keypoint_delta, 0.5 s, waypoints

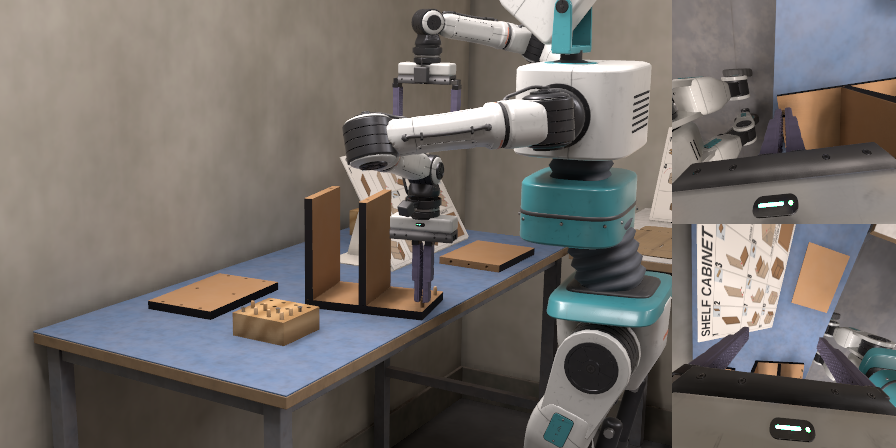R 212 280 2347, 0 100 0, 90 0 -44, 128. L 175 562 1948, 0 100 0, -93 0 36, 6. Base. Camera 605, 0 21 98, 100 0 0

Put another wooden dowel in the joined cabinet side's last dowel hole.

R500500500 L500519499506499499495499503 B500500500
